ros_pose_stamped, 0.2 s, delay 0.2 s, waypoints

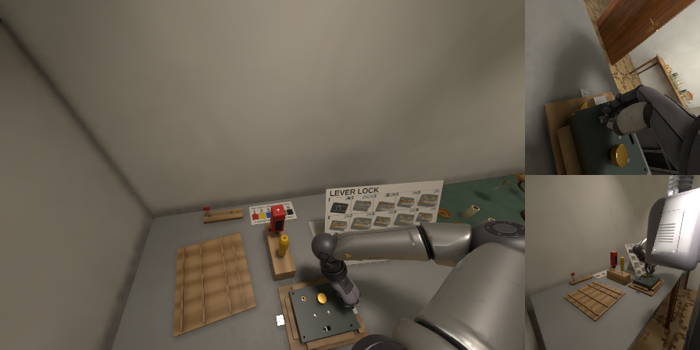R 229 -272 891, 0 0 -100, -86 -50 0, 3, tips 13 32 104, 19 47 105, 5 46 104, -8 35 51. Base. Camera 132 -17 1512, 72 -13 -68, -17 -98 0
pose: {position: {x: 0.2292, y: -0.2719, z: 0.8910}, orientation: {x: -0.867, y: 0.498, z: -0.002, w: 0.000}}
gripper: {position: 0.0026}
thumb: {thumb_x: 0.0130, thumb_y: 0.0315, thumb_z: 0.1036}
index: {index_x: 0.0194, index_y: 0.0473, index_z: 0.1052}
middle: {middle_x: 0.0053, middle_y: 0.0461, middle_z: 0.1044}
ring: {ring_x: -0.0083, ring_y: 0.0347, ring_z: 0.0510}
base: {forward: 0.0000, left: 0.0000, turn_left: 0.000}

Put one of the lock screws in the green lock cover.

pose: {position: {x: 0.2291, y: -0.2723, z: 0.8898}, orientation: {x: -0.867, y: 0.498, z: -0.002, w: 0.001}}
gripper: {position: 0.0003}
thumb: {thumb_x: 0.0131, thumb_y: 0.0339, thumb_z: 0.1032}
index: {index_x: 0.0198, index_y: 0.0464, index_z: 0.1043}
middle: {middle_x: 0.0053, middle_y: 0.0453, middle_z: 0.1041}
ring: {ring_x: -0.0083, ring_y: 0.0348, ring_z: 0.0509}
base: {forward: 0.0003, left: 0.0000, turn_left: 0.000}
